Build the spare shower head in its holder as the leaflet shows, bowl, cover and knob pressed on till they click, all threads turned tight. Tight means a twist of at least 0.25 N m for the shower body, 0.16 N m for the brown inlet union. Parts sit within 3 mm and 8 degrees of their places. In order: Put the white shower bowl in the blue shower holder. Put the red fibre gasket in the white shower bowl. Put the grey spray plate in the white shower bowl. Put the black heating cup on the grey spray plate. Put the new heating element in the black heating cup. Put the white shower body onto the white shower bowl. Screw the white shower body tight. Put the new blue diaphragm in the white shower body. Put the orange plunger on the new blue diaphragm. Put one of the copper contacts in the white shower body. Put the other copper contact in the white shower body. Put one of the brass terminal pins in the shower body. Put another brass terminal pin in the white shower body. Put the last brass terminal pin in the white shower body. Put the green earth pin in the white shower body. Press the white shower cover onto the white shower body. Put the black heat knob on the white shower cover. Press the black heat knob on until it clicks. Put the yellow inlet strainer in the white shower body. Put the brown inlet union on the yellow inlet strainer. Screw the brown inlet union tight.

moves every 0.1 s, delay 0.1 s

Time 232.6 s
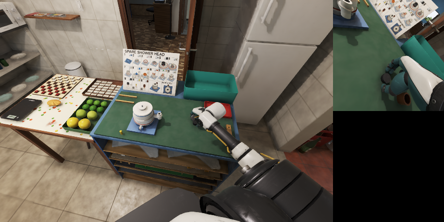C547 R546667381500600500467500594039t515520624i523574625m506574625r490540566l479539559e582616283

Rt500498500i500501500m500500501r500500501l500500501
Ri500501500
Rt500503501i500496501m500496501
Rt500504500i500495500m500495500
Ri500495500m500494500
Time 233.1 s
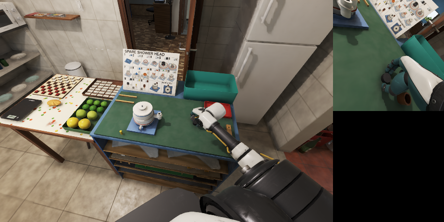C547 R546668382500600500467500594033t515523624i524571626m506571626r490540566l478539560e582616283

Rt500505500i500494500m500494500
Rm500494500
Rt500499500i500494500m500494500
Rt500504499i500498499m500498499l501500499
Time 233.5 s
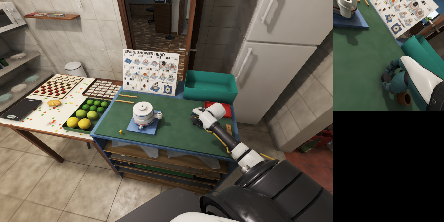C547 R546668382500600500467500594025t515526625i524566626m506565626r490540566l478539560e582616283

Rt501511497i499496498m500496497r500500497l501500497
R499497499t502518495i499496498m500496497
R498486499t501516496i499495498m500495497r500500497
R497473500i499493498m499493498r500500497l501500497
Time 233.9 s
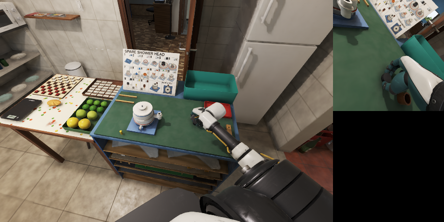C547 R546667381500600500467500594023t515527624i524565625m507565625r490540564l479539557e582616283

R493460500
R486452500r500500497
R476452501r500500497l500500498
R468454502
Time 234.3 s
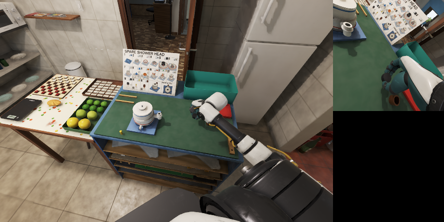C547 R543652382500600501467499594022t515527624i524565625m506564625r490540561l479539555e587611287

R461460502
R456466503r500501498l500501498
R452472503
R449475503
